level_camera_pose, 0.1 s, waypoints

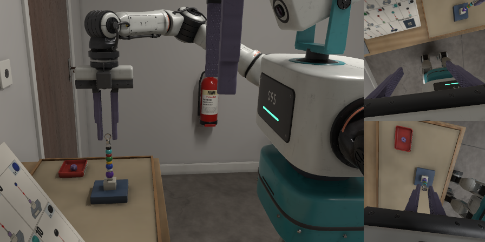R -176 275 770, 0 100 0, 99 0 16, 23. L 58 83 505, 0 100 0, -5 0 100, 128. Base. Camera 453, 1 29 96, 100 -2 0
R456569443500600500599500516023 L515521376500600500495500600128 B500500500

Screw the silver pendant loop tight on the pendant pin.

R456569443500600500550500587023
